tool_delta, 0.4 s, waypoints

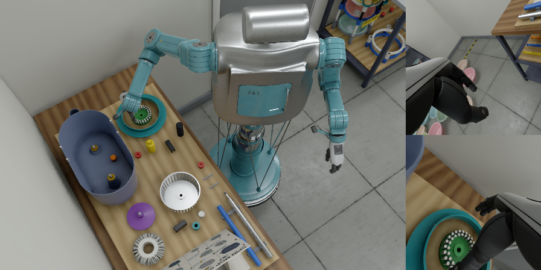R -368 1642 990, 4 100 1, -41 0 91, 96, tips 15 -19 119, 21 112 120, 4 113 122. L 502 1587 677, 0 100 0, -17 0 99, 22, tips 15 -21 124, 15 -72 125, 6 -43 74. Base. Camera 1775, -1 89 46, 100 2 0

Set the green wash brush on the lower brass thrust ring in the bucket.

R459512560501505526500t500500500i500500500m500500500 L500500500t500500500i500500500m500500500 B500500500
